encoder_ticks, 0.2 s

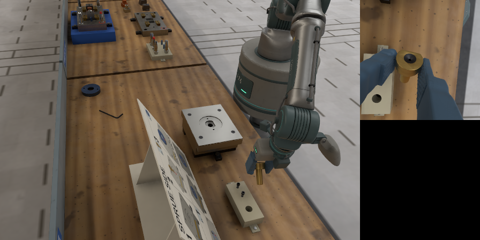R joints -58 60 64 -4 75 -17, 375 525 945, -11 -31 -94, -97 23 4, 37. Torso joints 263. Base. Camera 817 983 1584, -27 -73 -63, -95 31 4
1385,2728,2779,2003,2897,1856,37,263,0,0,2048

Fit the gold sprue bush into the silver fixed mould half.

1363,2775,2694,1941,2983,1772,28,263,0,0,2048
